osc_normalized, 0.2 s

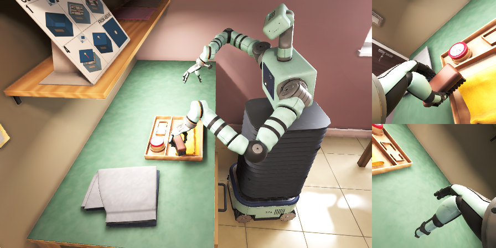R 497 -238 153, 0 0 -100, 100 0 0, 81, tips 13 -11 103, 18 89 104, 3 89 105. L 590 266 108, 0 0 -100, -96 -27 0, 39, tips 13 -12 104, 18 -63 105, 4 -63 105. Base. Camera 563 1091 879, -1 -78 -63, -100 3 -3

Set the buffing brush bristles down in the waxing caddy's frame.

[0.000, 0.000, 0.000, 0.000, 0.000, 0.000, -1.00, 0.000, 0.000, 0.000, 0.000, 0.000, 0.000, 0.000, 0.000, 0.000, 0.114, -0.260, 0.000, 0.002, -0.002, -0.122, 0.40, 0.000, 0.000, 0.000, 0.000, 0.000, 0.000, 0.000, 0.000, 0.000, 0.000, 0.000, 0.000]
